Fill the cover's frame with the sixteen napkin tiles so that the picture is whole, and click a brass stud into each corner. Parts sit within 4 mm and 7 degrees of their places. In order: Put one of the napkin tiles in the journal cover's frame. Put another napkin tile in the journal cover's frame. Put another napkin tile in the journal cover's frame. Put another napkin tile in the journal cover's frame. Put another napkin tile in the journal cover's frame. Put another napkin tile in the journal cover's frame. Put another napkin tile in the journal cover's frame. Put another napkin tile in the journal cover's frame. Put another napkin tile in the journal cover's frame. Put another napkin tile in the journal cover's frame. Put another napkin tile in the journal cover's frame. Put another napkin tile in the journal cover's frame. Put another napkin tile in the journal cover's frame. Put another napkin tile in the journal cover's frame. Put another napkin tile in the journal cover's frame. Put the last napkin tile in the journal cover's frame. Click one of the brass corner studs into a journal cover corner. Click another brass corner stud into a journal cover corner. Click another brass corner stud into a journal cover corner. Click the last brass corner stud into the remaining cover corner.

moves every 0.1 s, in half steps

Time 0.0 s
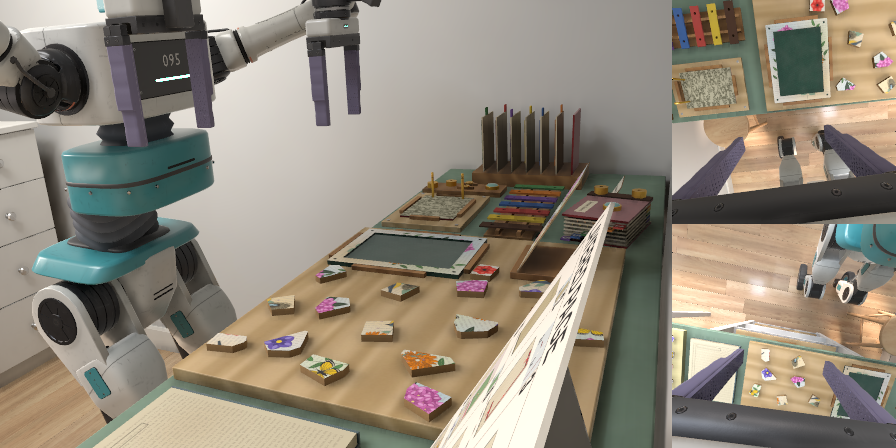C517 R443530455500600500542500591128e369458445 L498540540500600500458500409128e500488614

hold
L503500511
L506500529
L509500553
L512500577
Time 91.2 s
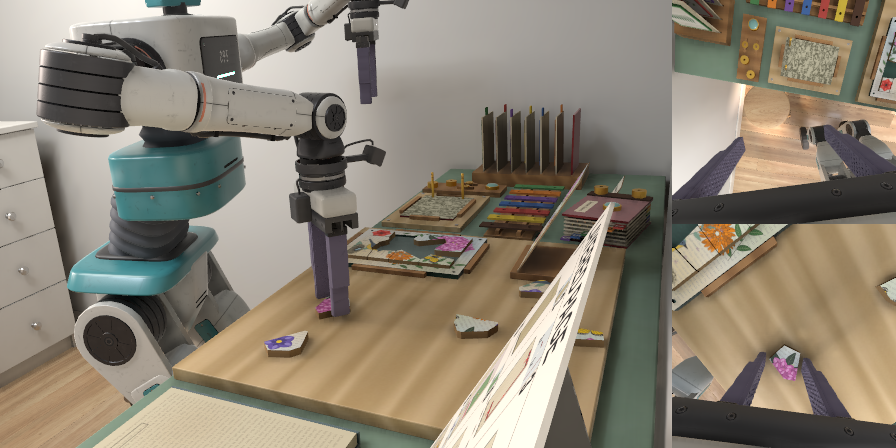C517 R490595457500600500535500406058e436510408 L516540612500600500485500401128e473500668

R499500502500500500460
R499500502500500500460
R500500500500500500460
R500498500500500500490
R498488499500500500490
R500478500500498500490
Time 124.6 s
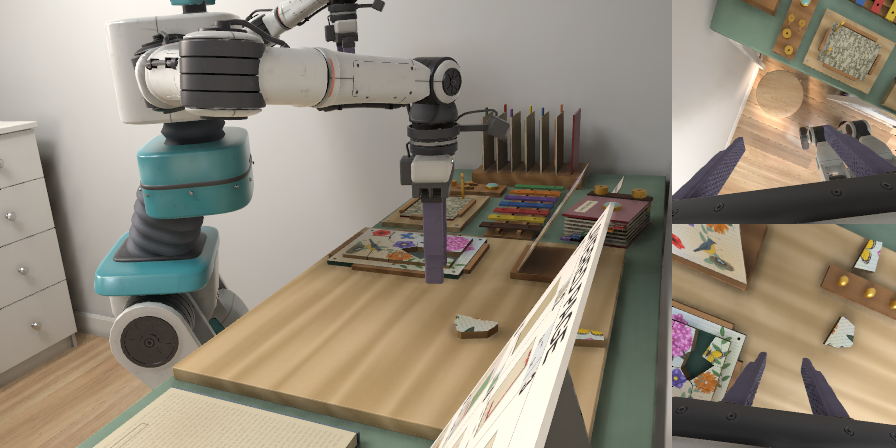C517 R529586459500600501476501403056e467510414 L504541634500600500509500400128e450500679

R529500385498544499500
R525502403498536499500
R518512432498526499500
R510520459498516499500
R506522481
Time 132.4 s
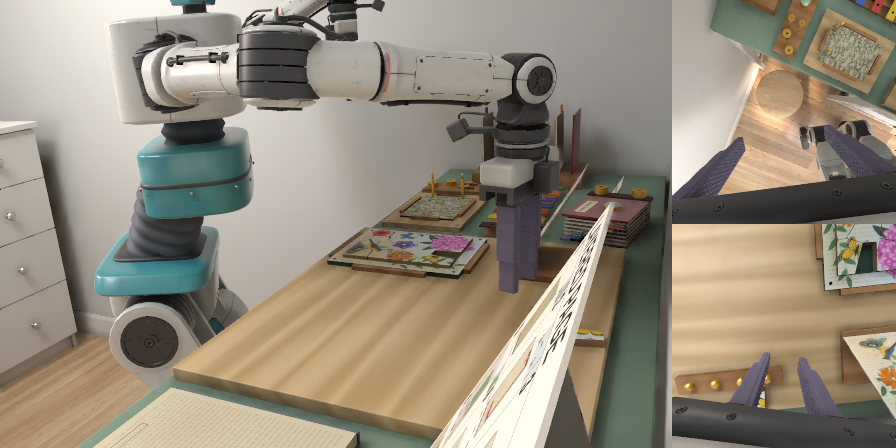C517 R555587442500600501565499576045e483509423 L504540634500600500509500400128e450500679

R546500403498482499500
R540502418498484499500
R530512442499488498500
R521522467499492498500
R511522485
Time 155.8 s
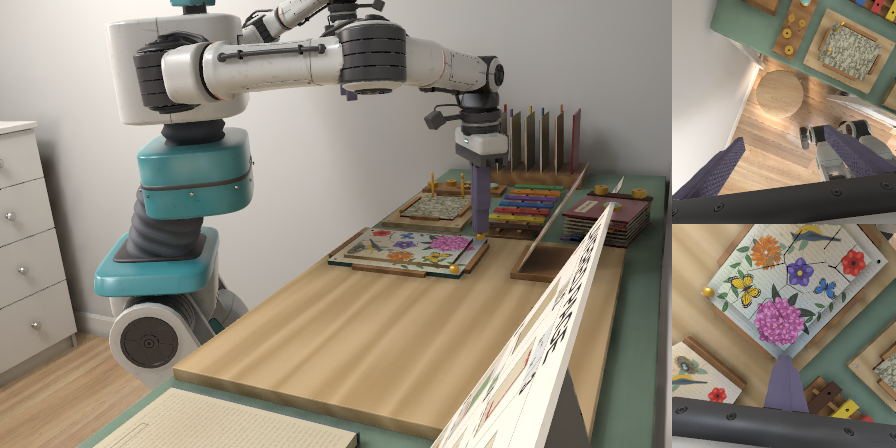C517 R557591514500600500487500599000e510510457 L504540634500600500509500400128e450500678

R500516500
R500522500
R500530500
R499536498
hold
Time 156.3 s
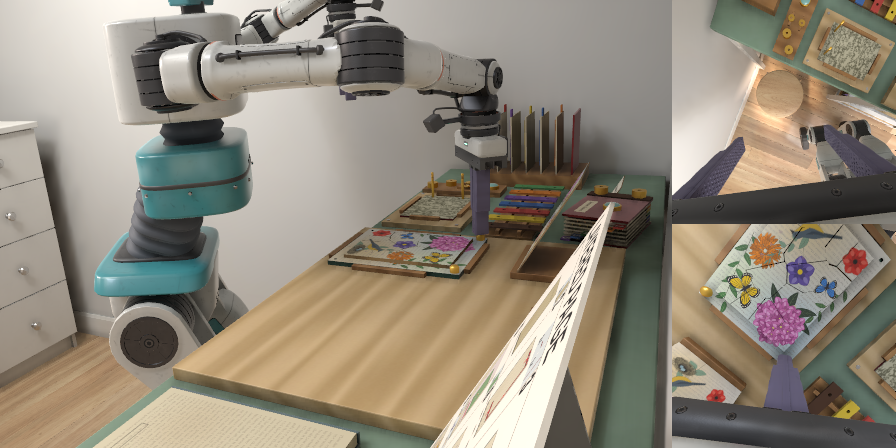C517 R557591514501600500487500599000e510511458 L504540634500600500509500400128e450500678

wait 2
R501532498
R501522498
R500508494499502502527
R493492475500518500500
R485476447500538500500e480476454
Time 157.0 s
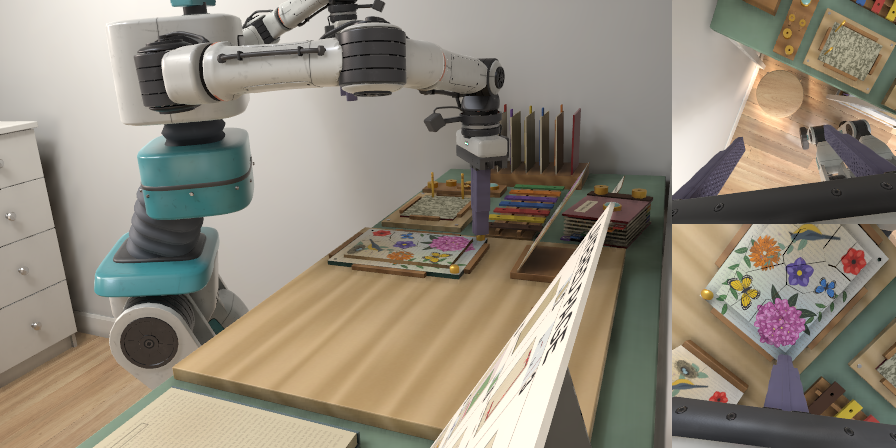C517 R556591512500600500493500600000e509510455 L504541635500600500509500400128e450501678

R478470416500564500500
R471478391500586500500
R472492379500596500500
R475498377499598502500
R478500378499596502500
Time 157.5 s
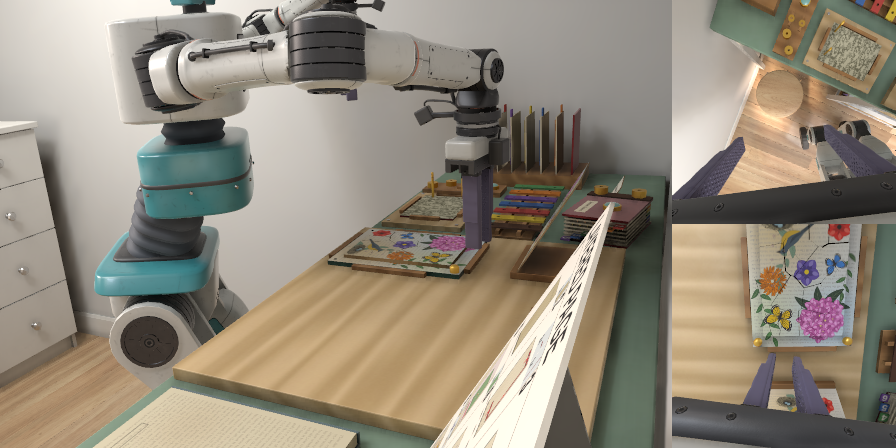C517 R549586483500600500566499575027e494507433 L504540634500600500509500400128e450500678

R483500378499596502500
R487500377499596502500
R492500376500596500500e442498457
R495500377498596499500
R500500377498596499500
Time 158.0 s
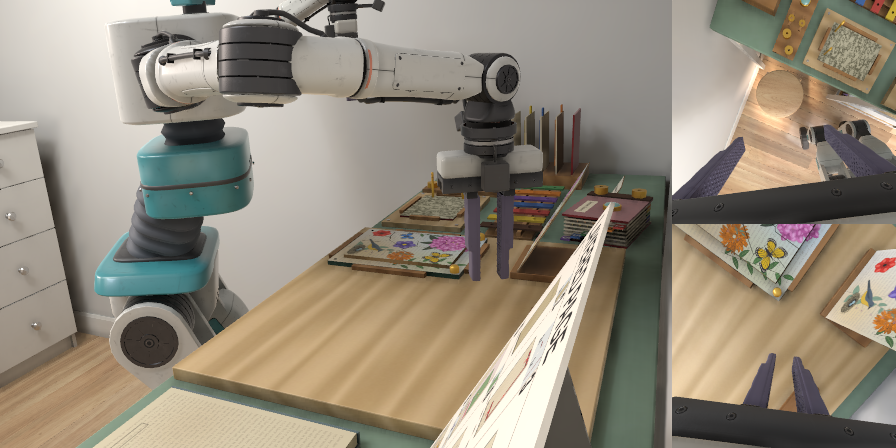C517 R545586448500600500600500491027e477508419 L504540634500600500509500400128e450500678

R502502375499596502500
R506502376499594502500
R510500390498586499500
R511500407498572499500
R510500434498550499500
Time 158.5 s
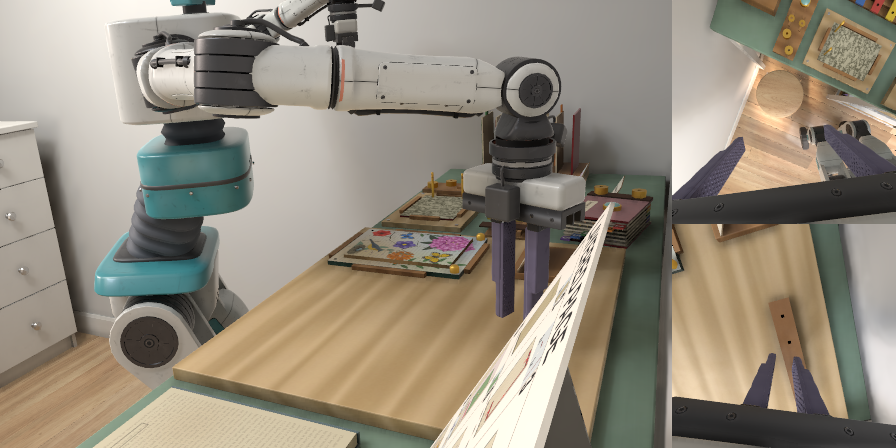C517 R547586417500600501559501419027e473510416 L504540634500600500509500400128e450500678

R506502460498530499500
R503506482498514499500
R501512496
hold
hold
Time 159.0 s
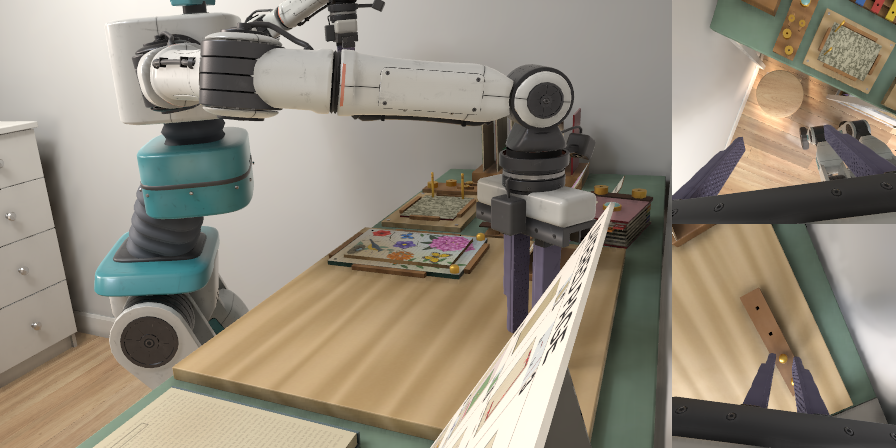C517 R548588411500600500547500412027e473510417 L504540634500600500509500400128e450500678

R502500501
hold
R500502500
R498510499
R496520501
R498522501
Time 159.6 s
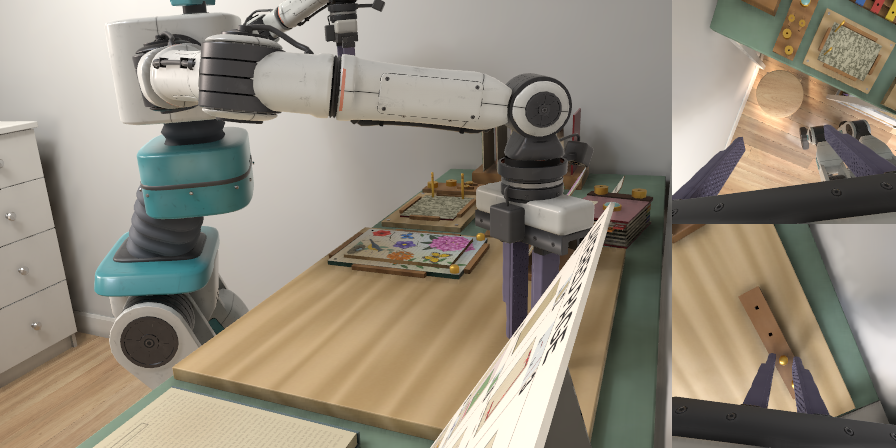C517 R547590411500600500547500412027e473511417 L504540634500600500509500400128e450500678

R500518500
R500512500
R500504500500500500473
hold
R500500500
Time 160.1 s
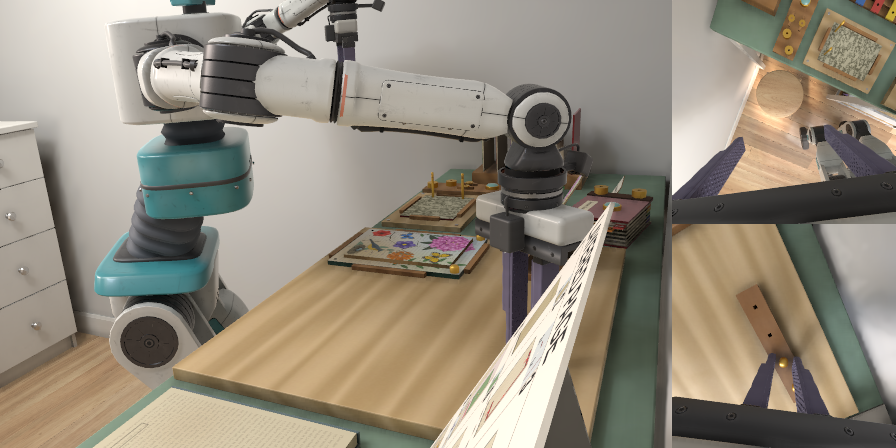C517 R547593411500600500547500412027e474512417 L504540634500600500509500400128e450500678

hold
hold
hold
hold
R500492500
R497482503
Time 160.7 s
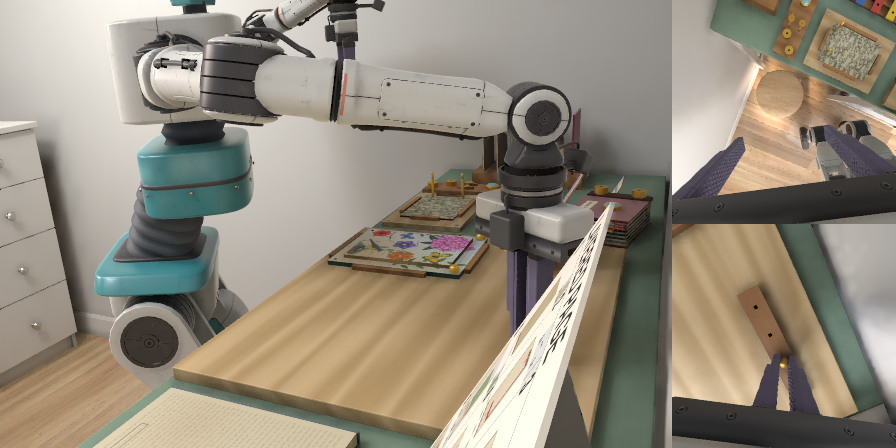C517 R547592412500600500547500412013e474511417 L504540634500600500509500400128e450500678

R487472521
R474468544
R455478574e457490483
R439492598
R431500609
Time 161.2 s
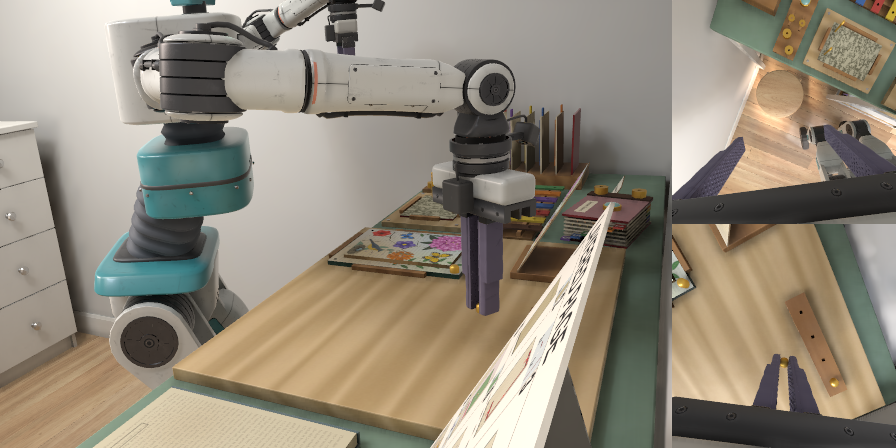C517 R536586430501600499547499412013e464510413 L504540634500600500509500400128e450500678

R431502611
R431502611
R433500611
R433500611
R431502611
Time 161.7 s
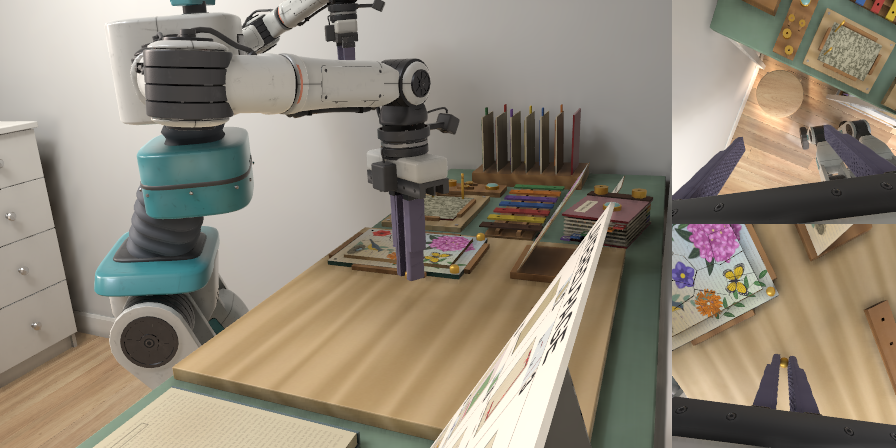C517 R517586461501600499547499412013e461511411 L504540634500600500509500400128e450500678

R431502611e535488515
R433502611e552482522
R433500611
R433500609
R439502598
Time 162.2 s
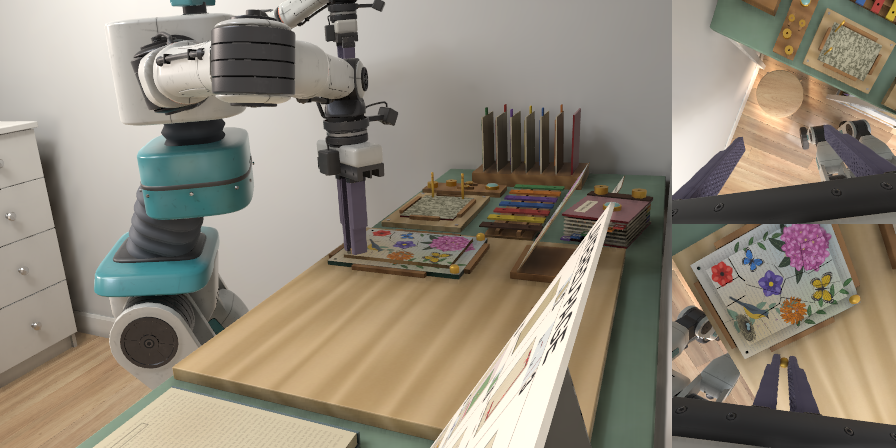C517 R499586491501600499547499412013e476507418 L504540634500600500509500400128e450500678

R450506583
R463516560
R478524537
R488524517
R498518506
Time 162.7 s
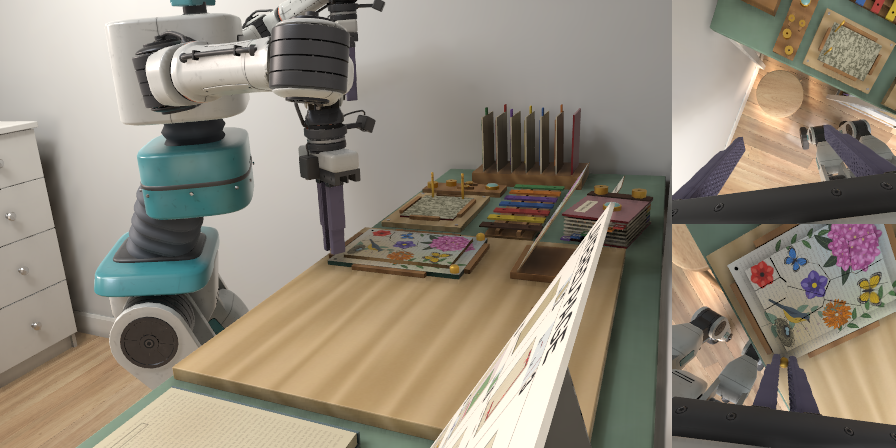C517 R492591503500600500547500412013e491508429 L504540634500600500509500400128e450500678

hold
R500502500
hold
hold
R500504500
R499506502
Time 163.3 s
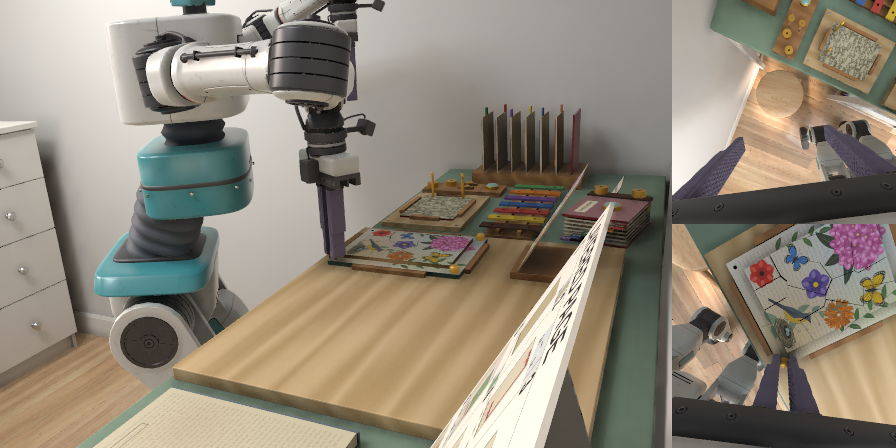C517 R492592503500600500547500412013e491509429 L504540634500600500509500400128e450500678

R499508502
R502506501
R500504500
R500504500500500500510
R500502500500500500508
hold
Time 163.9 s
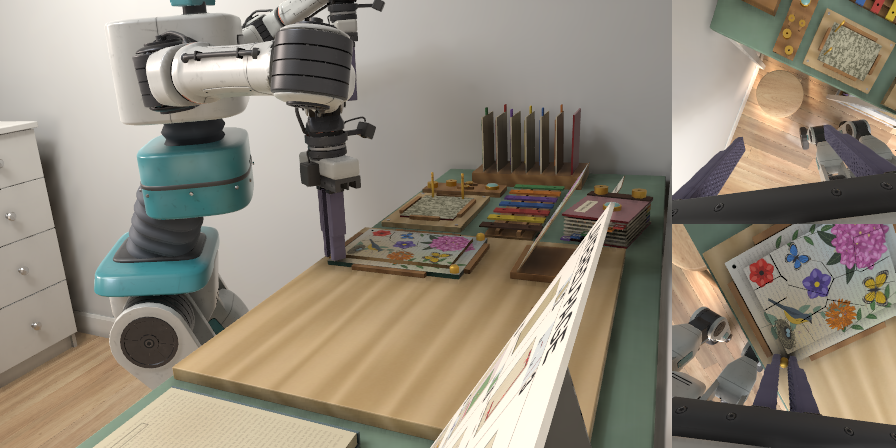C517 R492594503500600500547500412013e491510429 L504540634500600500509500400128e450500678

hold
hold
hold
R500498500
R500488500
R500478500
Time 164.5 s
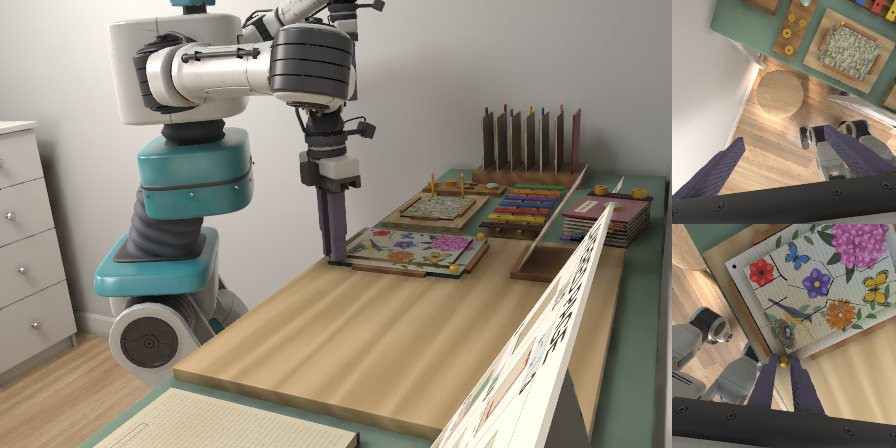C517 R492593503500600500547500412021e491510429 L504540634500600500509500400128e450500678

R500482500e499482502
Re500488500
hold
hold
R500500500500500500479
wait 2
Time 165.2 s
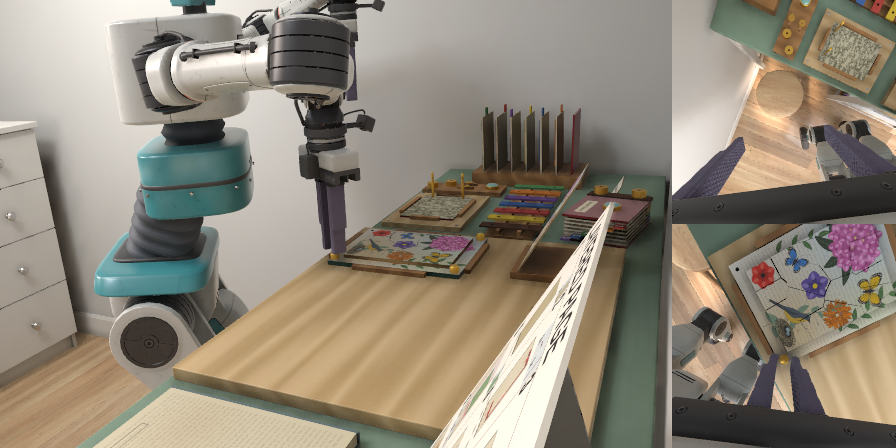C517 R492590503500600500547500412021e491507429 L504540634500600500509500400128e450500678

hold
hold
hold
hold
R500504500
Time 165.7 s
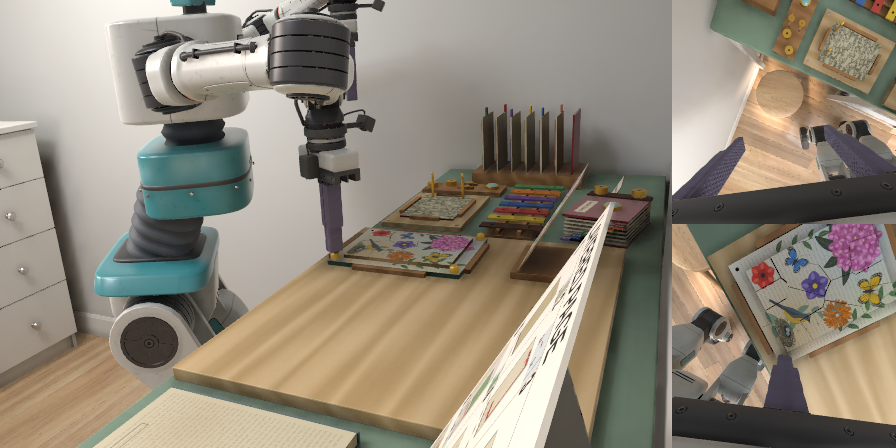C517 R492591503500600500547500412000e491507429 L504540634500600500509500400128e450500678

R500508500
R500516500
R500522500
R498528499
R500534500
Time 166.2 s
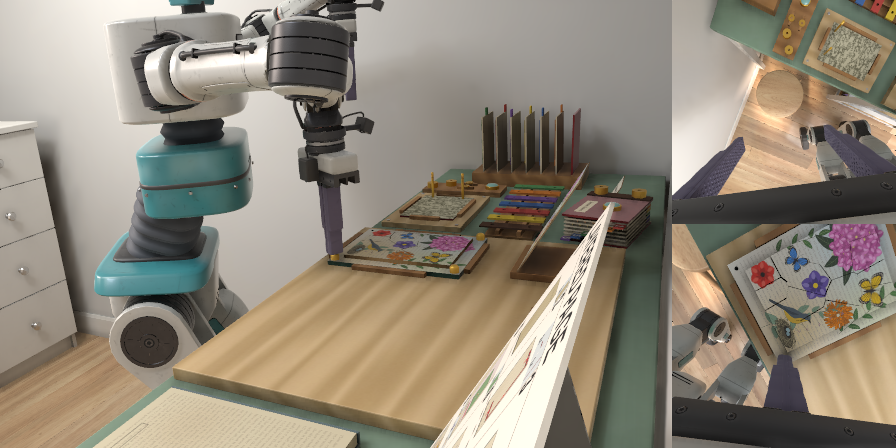C517 R492592503501600500547500412000e491508429 L504540634500600500509500400128e450500678

R500536500499500502500
R502502499500500500510
R502502499502500501505
hold
hold
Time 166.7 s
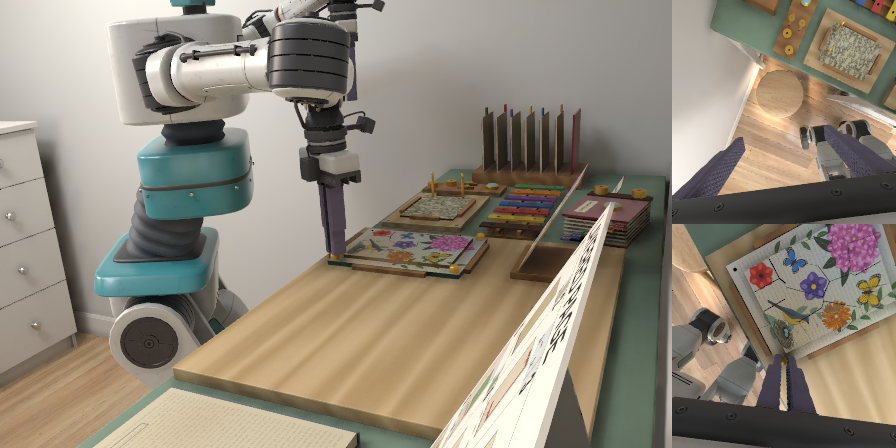C517 R492591503501600501547500412001e491508429 L504540634500600500509500400128e450501678

hold
R501504498
hold
R501494498
R502482494498502499527
R510474480500510500500
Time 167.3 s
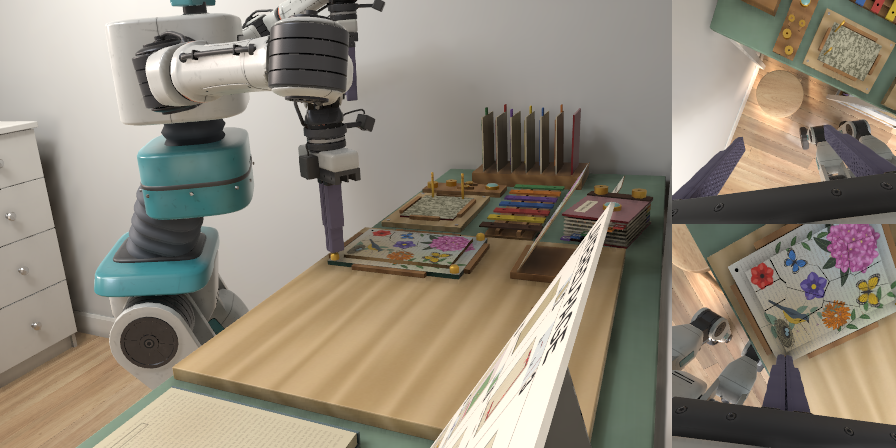C517 R492590502501600500547500412000e490508429 L504540634500600500509500400128e450500678

R521478458500520500500
R539488426500532500500
R551498402499542502500
R553500393500548500500
R553500393498548499500
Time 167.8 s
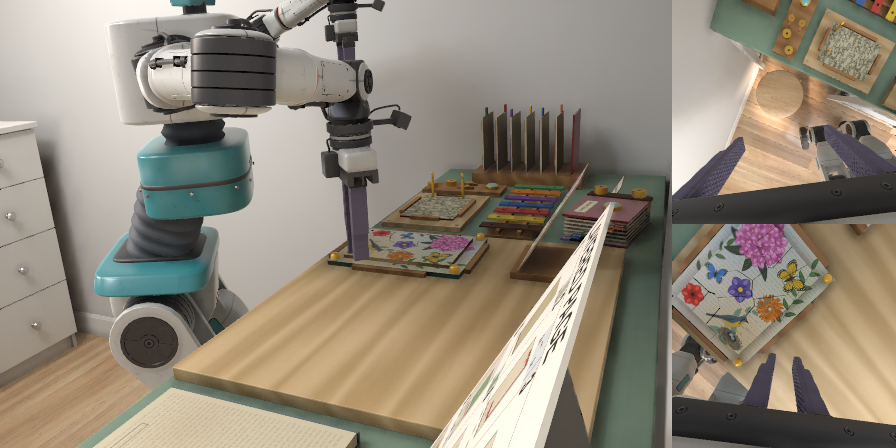C517 R503587481500600501515501401027e469510414 L504540634500600500509500400128e450500678

R553500393498548499500
R554500391498548499500
R554500391498546499500
R555500394498548499500
R555502394498548499500
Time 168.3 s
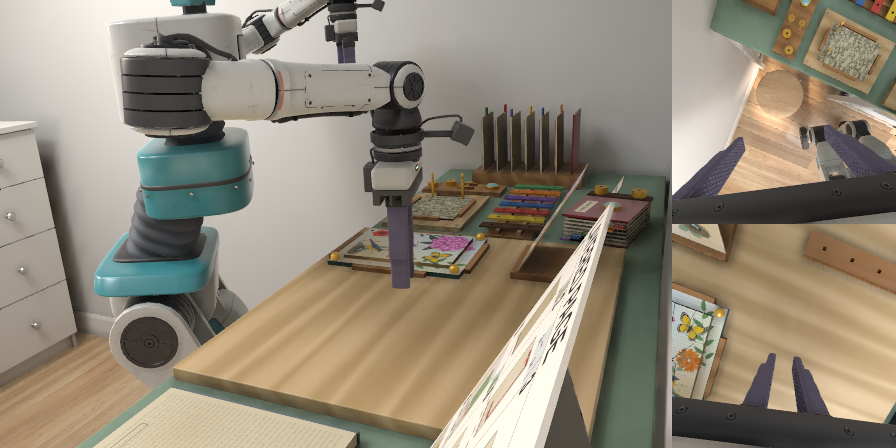C517 R518587451500600501469501405027e455512410 L504540634500600500509500400128e450500678

R556500392498548499500
R556500392498548499500e511494503
R555500394498548499500e522492509
R555502394498548499500e532492512 L500502500
R557502396498546499500e542494515
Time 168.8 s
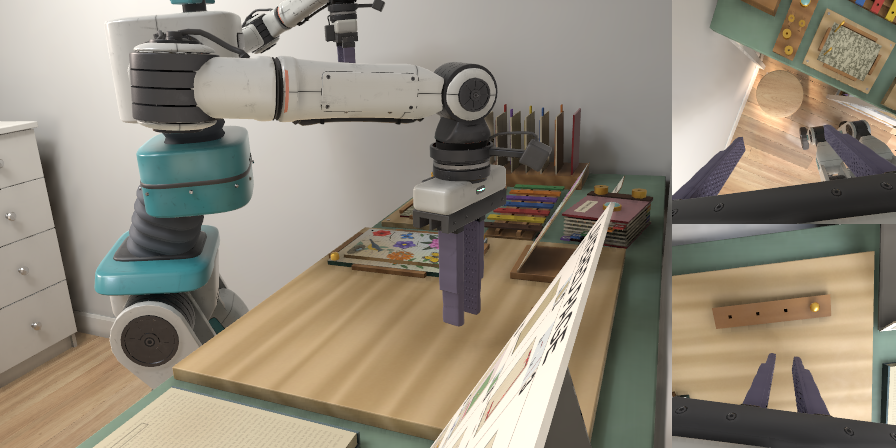C517 R532587420499600501430500429027e459511411 L504541634500600500509500400128e450500679

R551500407498542499500e545494516
R545498422498536499500e545494518
R533498445496524499500e537494515
R521502467496514499500
R513506485
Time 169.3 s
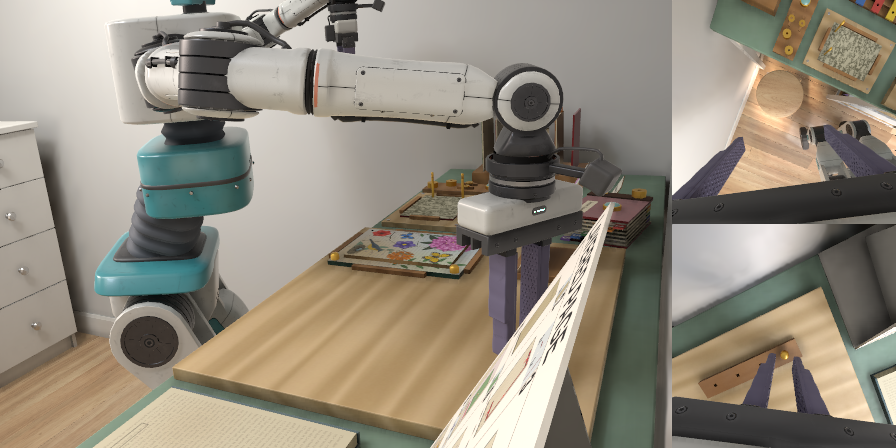C517 R542587401499600501412500452027e469510415 L504541634500600500509500400128e450500678

R505512497498502499500
hold
hold
hold
hold
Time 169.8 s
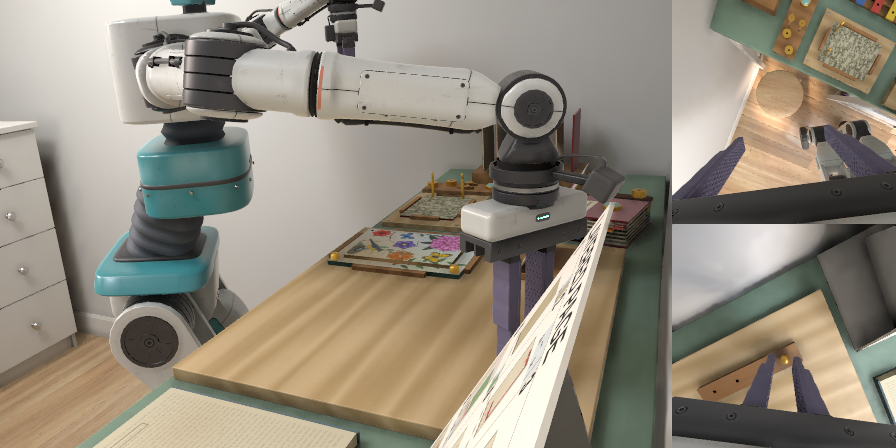C517 R542588401499600500412499453027e470510415 L504541634500600500509500400128e450500678

R498510501
R496518501501500498500
R498520501
R500518500
R500512500
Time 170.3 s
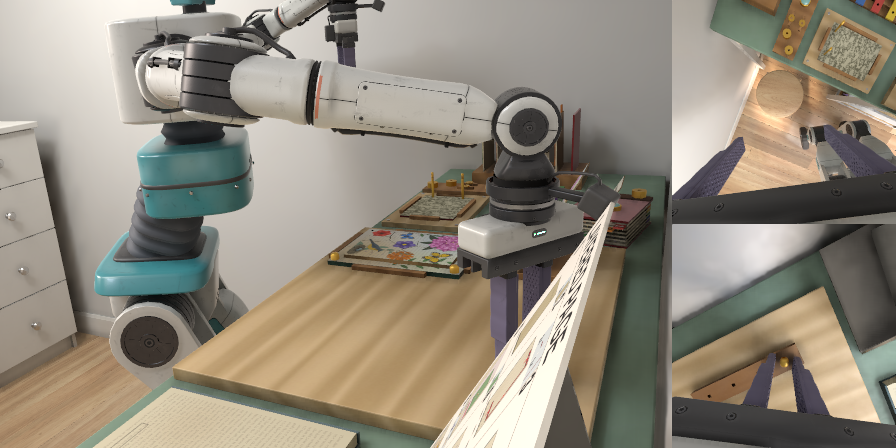C517 R542592401500600500412500453027e469511415 L504541634500600500509500400128e450500678

R500504500500500500473
hold
hold
hold
hold
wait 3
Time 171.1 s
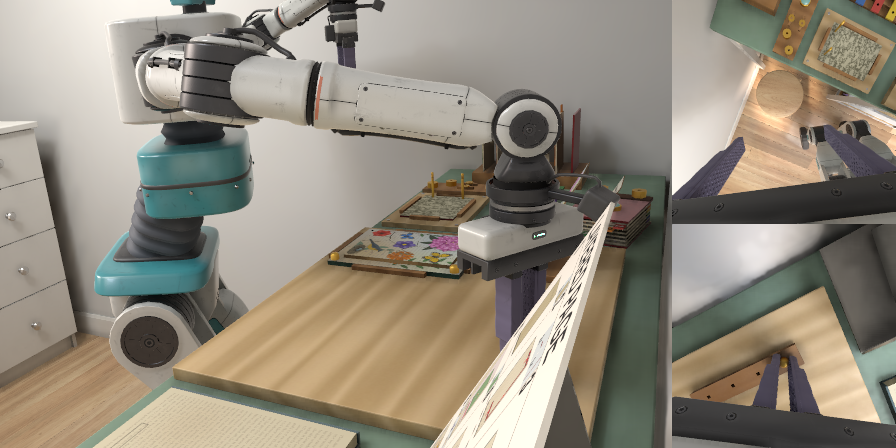C517 R542593401500600500412500453013e469511415 L504541634500600500509500400128e450500678

hold
R500492500
R499482504
R492472525
R486470552
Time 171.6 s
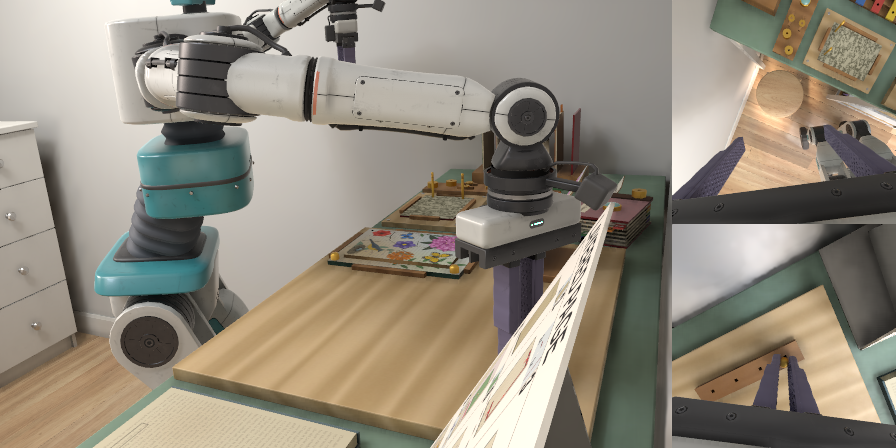C517 R541589403500600500412500453013e467510414 L504541634500600500509500400128e450500678

R480480588
R473494617
R469500629
R467500630
R466500632
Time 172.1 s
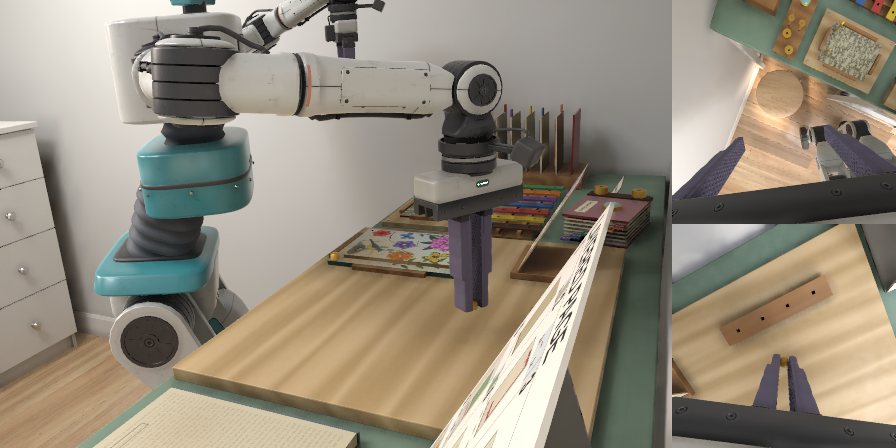C517 R535587430501600499412500453013e463510412 L504541634500600500509500400128e450500678

R468502632e526490512
R468502632e539486516
R469500631e551490524
R469502631e560488531
R468502632
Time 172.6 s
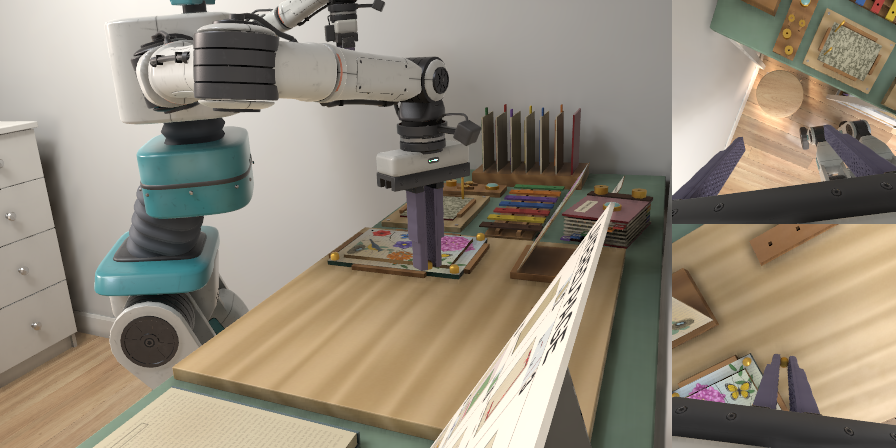C517 R526587471501600499412500453013e474508417 L504541634500600500509500400128e450500678

R468500632
R469500631
R469500631e583486578
R471500631
R471500629
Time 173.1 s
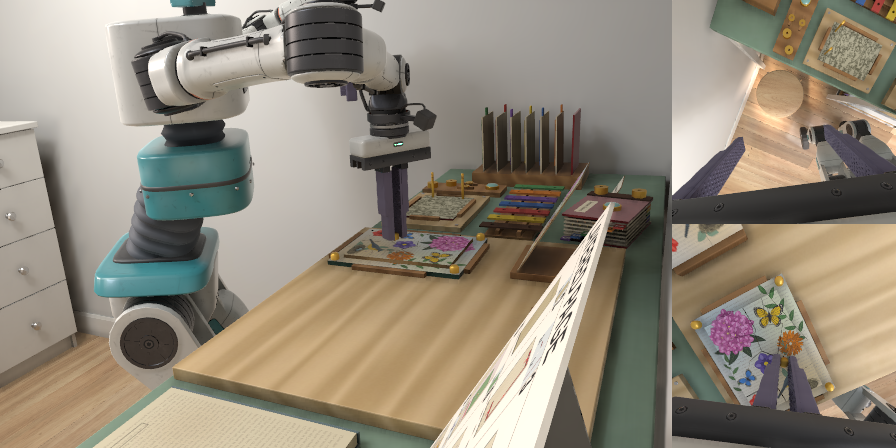C517 R517587507500600499412500453013e497504437 L504541634500600500509500400128e450501678

R470500627
R471502615
R477504597502500501500e539498591
R483514568
R490524541
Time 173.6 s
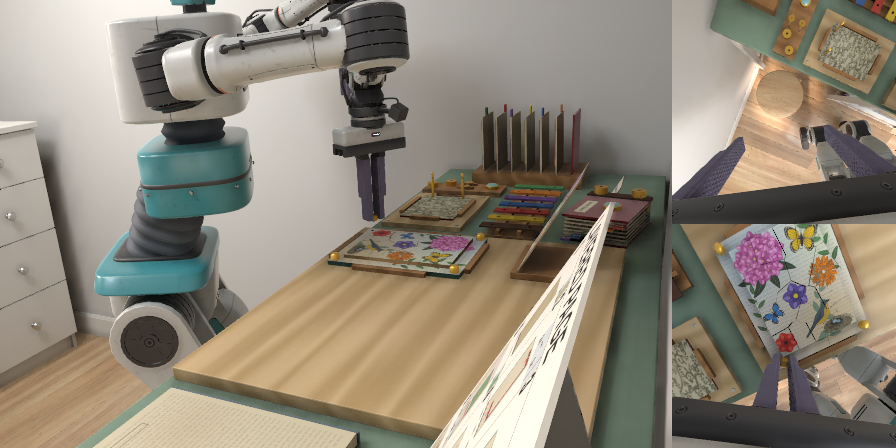C517 R510588536500600499412500453013e511504463 L504541634500600500509500400128e450500678

R497524518
R501516504
R500508500
hold
hold
R502502499
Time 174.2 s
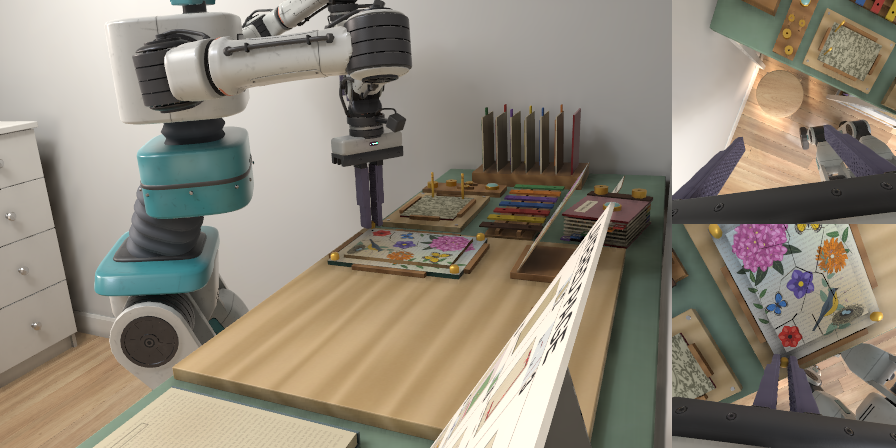C517 R510592539500600500412500453013e512507465 L504541634500600500509500400128e450500678

R502504499
R502506501
R502506501
R500504500
R500504500500500500510
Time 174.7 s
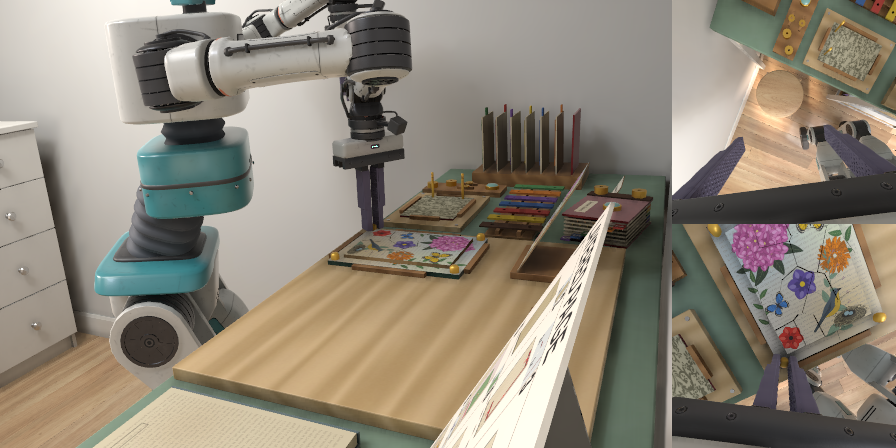C517 R510593538500600500412500453013e512508466 L504541634500600500509500400128e450500679

R500502500500500500508
hold
hold
R500498500
R500488500
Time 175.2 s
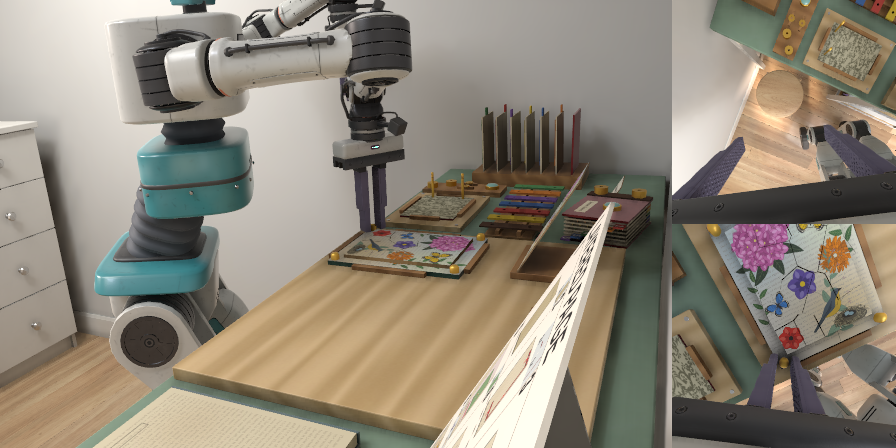C517 R510594538500600500412500453021e512508466 L504541634500600500509500400128e450500679

R500478500
R500484500
R500494500
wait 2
R500500500500500500479
hold
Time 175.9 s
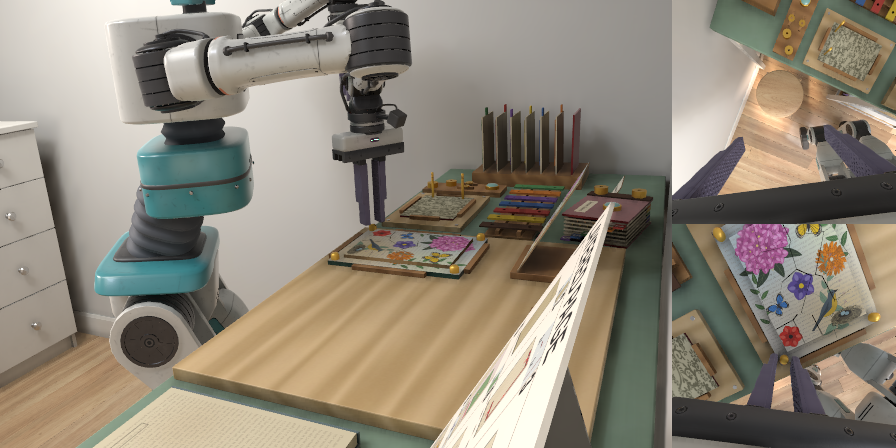C517 R510590538500600500412500453021e512506465 L504541634500600500509500400128e450500678

hold
hold
hold
hold
hold
R500504500
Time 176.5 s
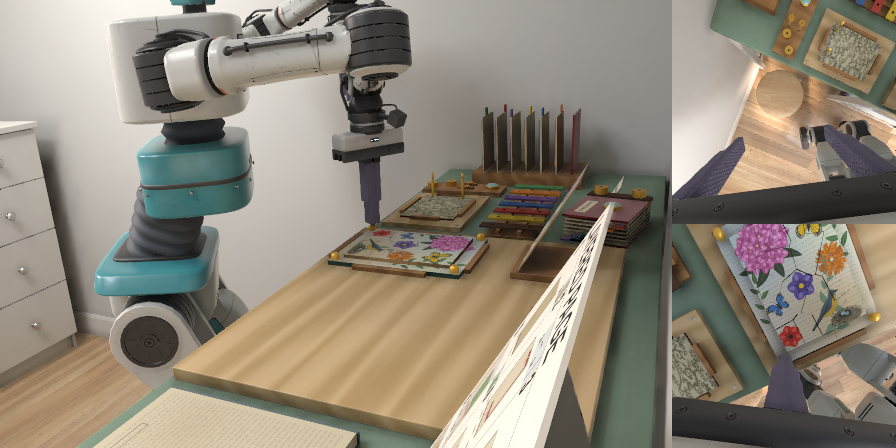C517 R510590538500600500412500453000e512506465 L504541634500600500509500400128e450500678

R500510500
R498516499
R498522499
R498530499
R500534500
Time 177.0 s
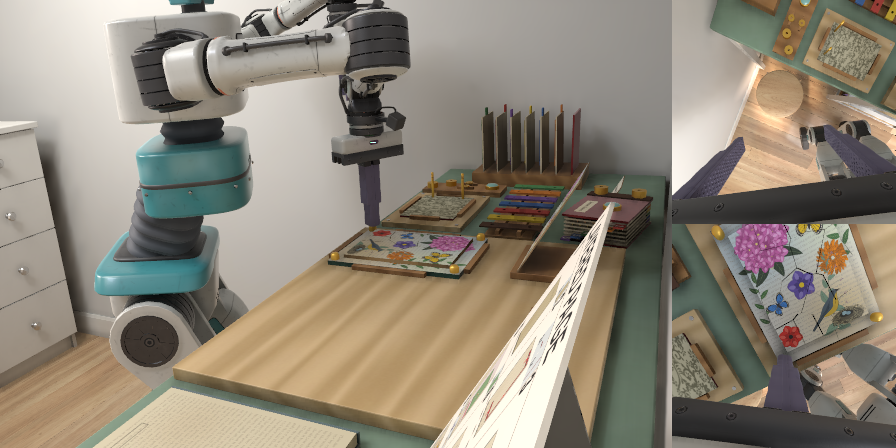C517 R510592539501600500412501453000e512507465 L504540634500600500509500400128e450500679

R500536500
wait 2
R500534500
R500530500
R500516500
R503502497499500502540
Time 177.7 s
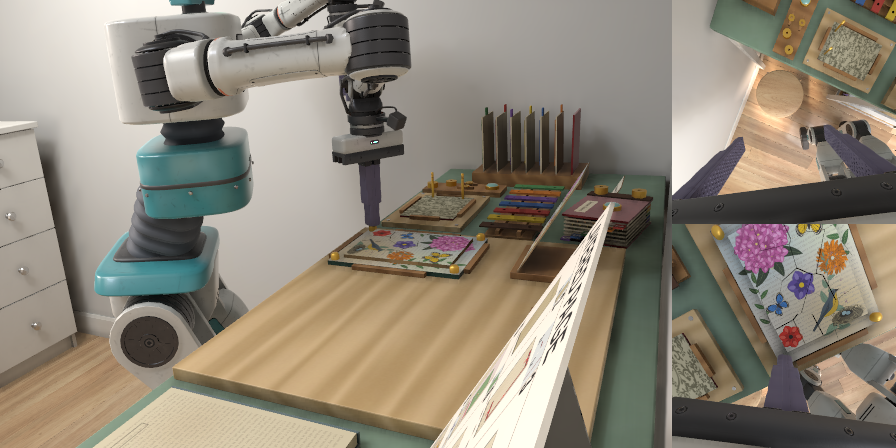C517 R510591539500600500412500453000e512507466 L504541634500600500509500400128e450500679

R506484487500500500540
R514464473500500500540
R522438454502500501540
R529418440500500500540
R531410434500500500540e464456433
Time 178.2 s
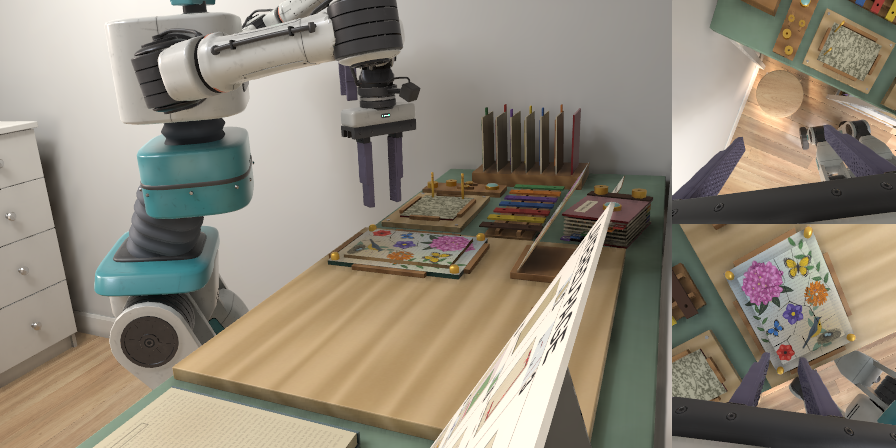C517 R516576527500600500412500453056e508501455 L504540634500600500509500400128e450500678

R531412434500500500540e462458440
R529422440500500500540
R523436451498500499540
R515456465498500501522
R510472480
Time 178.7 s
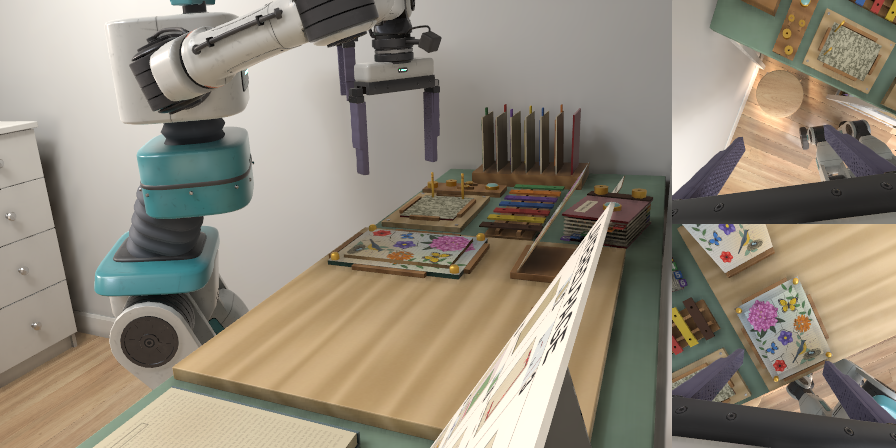C517 R522558513499600500412500453128e499493442 L504541634500600500509500400128e450500678

R505486489
hold
hold
hold
hold
